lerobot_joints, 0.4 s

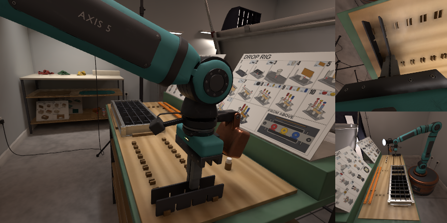R joints 13 -7 119 0 68 -3, 548 -110 45, 0 0 -100, 18 98 0, 2. Camera 314 -360 299, 52 81 -27, 85 -53 5
{"j1.pos": 12.8, "j2.pos": -7.0, "j3.pos": 119.3, "j4.pos": 0.1, "j5.pos": 67.6, "j6.pos": -2.7, "grip.pos": 2}

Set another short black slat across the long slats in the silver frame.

{"j1.pos": 12.8, "j2.pos": -7.2, "j3.pos": 118.7, "j4.pos": 0.1, "j5.pos": 68.3, "j6.pos": -2.8, "grip.pos": 0}
